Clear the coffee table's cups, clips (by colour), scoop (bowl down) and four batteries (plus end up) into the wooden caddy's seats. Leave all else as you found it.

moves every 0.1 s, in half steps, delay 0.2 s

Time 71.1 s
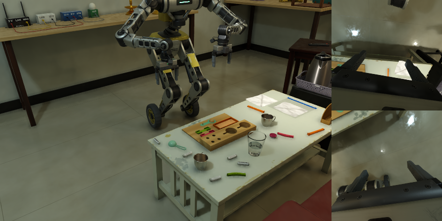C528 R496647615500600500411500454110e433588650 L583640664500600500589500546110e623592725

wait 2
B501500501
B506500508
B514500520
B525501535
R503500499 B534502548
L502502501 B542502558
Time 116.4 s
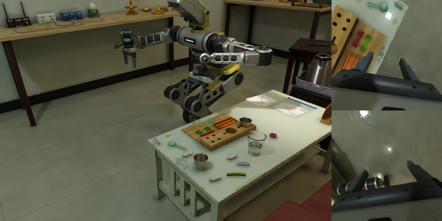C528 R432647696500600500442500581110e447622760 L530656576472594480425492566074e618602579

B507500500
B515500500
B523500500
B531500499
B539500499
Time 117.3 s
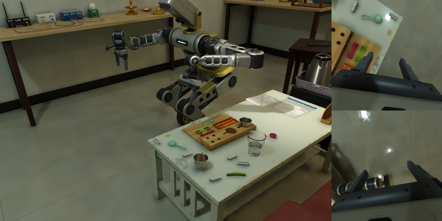C528 R417647685500600500442500582110e432622749 L515655565472594480425492566074e602602568

B565500499
B569500500
B571500500
B573500499
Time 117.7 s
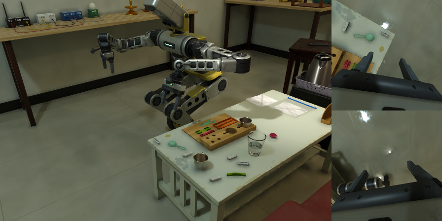C528 R396647671500600500442500582110e411622734 L494655550472594480426492566074e581602553

B573500499
B573500499
B571500499
B569500499
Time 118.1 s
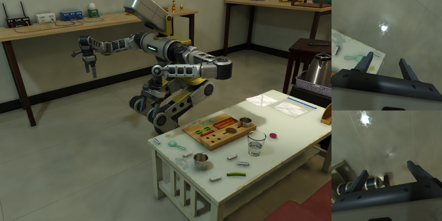C528 R371647653500600500443500582110e386622717 L468656532472594480426492566074e556602536

B566500500
B562500500
B557500499
B552500499
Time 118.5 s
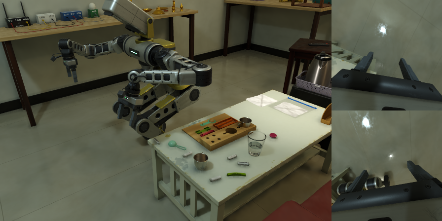C528 R346647636500600500443500582110e362622700 L444656515472594480426492567074e531602518

B546500499
B539500500
B532500500
B524500500
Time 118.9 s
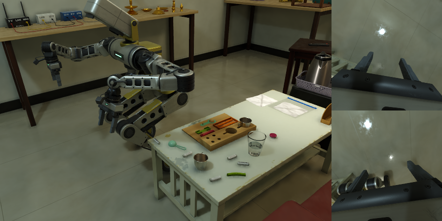C528 R328647624500600500443500582110e343622687 L425656502472594481426492567074e512602505

B517500500
B508500500
B502500501
B499500504
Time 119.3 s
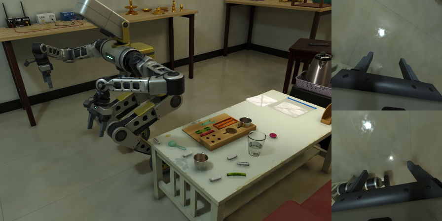C528 R319647618500600500443500582110e334622681 L417656497472594481426492567074e503602499

B500500510
B501500515
B501500520
B500500525
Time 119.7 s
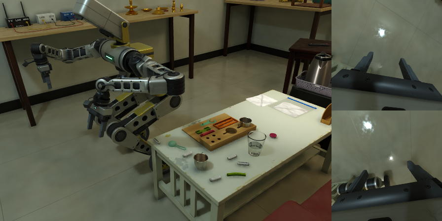C528 R318647615500600500442500581110e333622679 L417655496472594480425492566074e505602500

B500500530
R501500498 B500500534
B500500538
L503500500 B500500543
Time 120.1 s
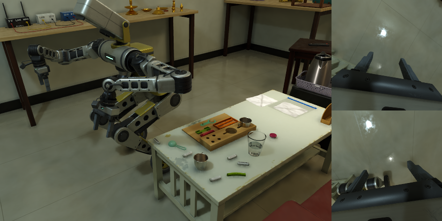C528 R319647607500600500436500577110e329622671 L426655494473594478421492560074e513602504

R499500499 B500500548
B500500552
B500500555
B500500559
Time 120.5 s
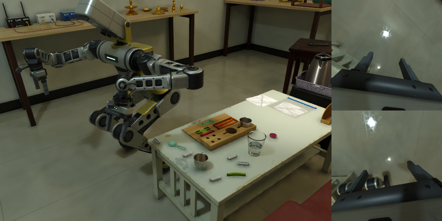C528 R321647591500600500427500568110e323622656 L441655493476594475414492550074e526602514

B500500563
B500500567
B500500570
B500500573
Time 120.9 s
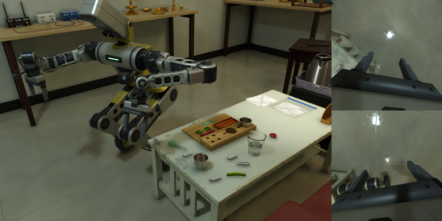C528 R327647570500600500416500555110e317622635 L462656495481594471406492534074e542602530

R502500499 B500500575
B500500578
B500500580
B500500583
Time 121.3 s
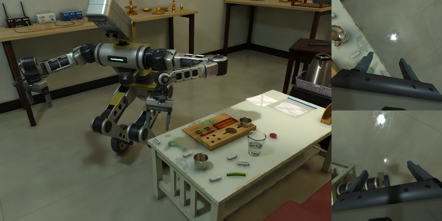C528 R339647546500600500407500536110e316622608 L488656502488594468401492514074e558602553

B500500584
B500500586
B500500587
B500500588
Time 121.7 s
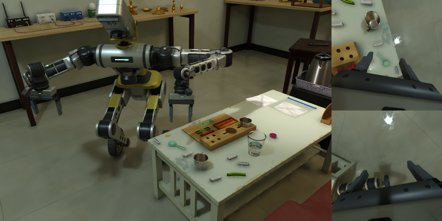C528 R359647523500600500401500512110e321622577 L514656516496594466401492489074e570602583

B500500588
B500500589
L502500502 B500500589
B500500589
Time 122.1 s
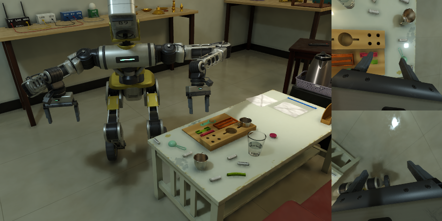C528 R385647505500600500401500486110e335622547 L537656538505594466407491464074e573602617

L500500500 B500500588
B500500587
B500500586
B500500586
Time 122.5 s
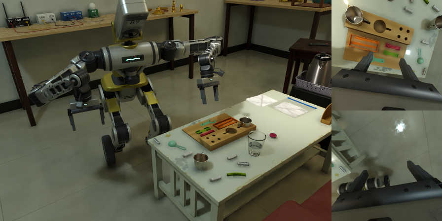C528 R416647494500600500408500461110e357622522 L554656565513594468420491441074e568602652

B500500584
B500500582
B500500580
B500500578
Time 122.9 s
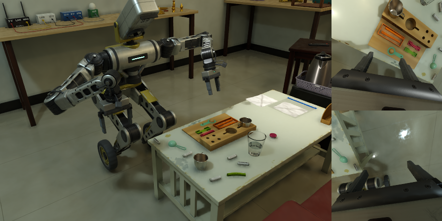C528 R447647491500600500421500439110e383622503 L563655595521594473437491423074e555602682

B500500575
B500500572
B500500569
B500500565
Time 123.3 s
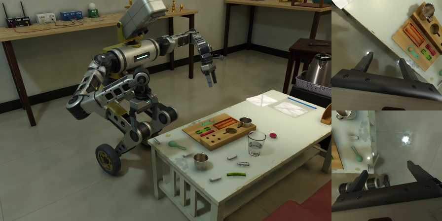C528 R476647495500600500437500422110e410622492 L564655623527594478457491410074e537602706

B500500562
B500500558
B500500555
R499500498 L499500498 B500500551
